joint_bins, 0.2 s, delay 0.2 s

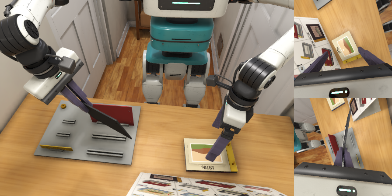R joints 111 35 -110 52 123 -98 -45, 559 -289 235, -13 23 -96, 86 -46 -23, 6. L joints 106 23 -117 78 -69 63 120, 572 100 115, 12 -16 -98, -94 29 -17, 128. Torso joints 373. Base. Camera 902 -75 686, -65 -7 -76, -8 100 -2

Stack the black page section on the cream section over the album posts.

127 144 128 147 144 140 170 1 123 123 144 125 132 120 91 255 128 128 128 128
